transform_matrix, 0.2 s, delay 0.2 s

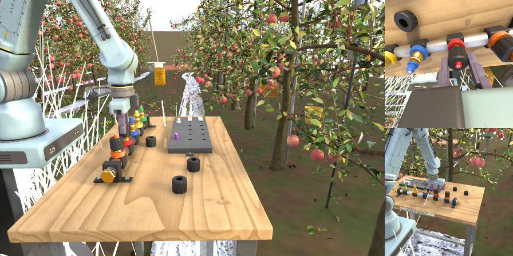R 448 -107 945, 0 0 -100, 5 -100 0, 32. Camera 638 -800 1155, 1 95 -30, 100 -1 0
matrix: 0.999 0.049 0.000 0.448 0.049 -0.999 0.000 -0.107 0.000 0.000 -1.000 0.945; gripper: 0.032

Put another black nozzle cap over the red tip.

matrix: 0.641 -0.768 0.001 0.461 -0.768 -0.641 0.000 -0.112 0.001 0.000 -1.000 0.944; gripper: 0.023
